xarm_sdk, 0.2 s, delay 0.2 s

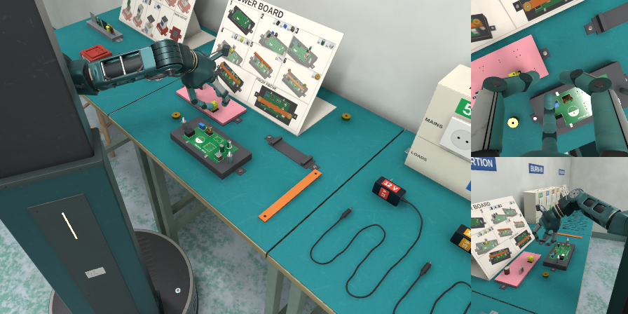R 68 -429 103, -1 -42 -91, -87 45 -20, 33, tips 0 -25 153, 21 12 153, -21 12 153. Base. Camera -781 -198 754, 67 -22 -71, -33 -94 -2
arm.set_servo_cartesian([67.9, -429.3, 102.7, -167.7, -21.8, -121.8])
arm.set_gripper_position(192)
arm.move_thumb(0.0, -25.5, 152.6)
arm.move_index(21.4, 12.3, 152.9)
arm.move_middle(-21.4, 12.4, 153.1)
base.move(0.0, 0.0, 0.0)

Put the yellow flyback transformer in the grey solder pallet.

arm.set_servo_cartesian([133.0, -431.8, 73.6, -178.5, -4.5, -98.5])
arm.set_gripper_position(193)
arm.move_thumb(0.0, -25.2, 152.6)
arm.move_index(21.6, 12.2, 152.9)
arm.move_middle(-21.6, 12.2, 153.0)
base.move(-0.1, 0.0, 0.0)
